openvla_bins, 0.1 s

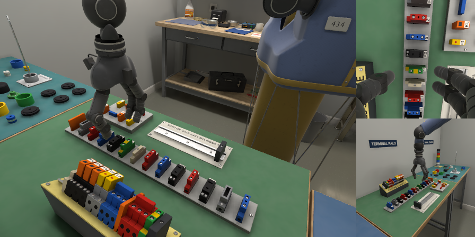R -149 8 517, -5 82 57, 52 -46 72, 69, tips 0 -49 176, 15 42 178, -15 42 178. Camera 418, 5 -83 -56

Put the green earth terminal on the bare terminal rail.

128 135 132 129 117 121 121 128 129 128 128 128 128 128 128 128
